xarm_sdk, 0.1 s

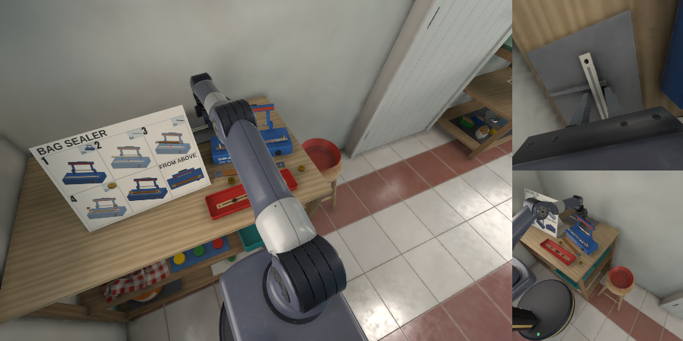R 782 40 32, 18 0 -98, -98 -1 -18, 28. Base. Head -22 54. Camera 10 127 724, 54 -22 -81, -37 -93 0
arm.set_servo_cartesian([781.7, 40.5, 32.3, -169.8, -0.2, -89.4])
arm.set_gripper_position(215)
base.move(0.0, 0.0, 0.0)
head.move(-21.7, 54.4)

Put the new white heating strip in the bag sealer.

arm.set_servo_cartesian([782.9, 40.4, 24.8, -169.6, -0.2, -89.4])
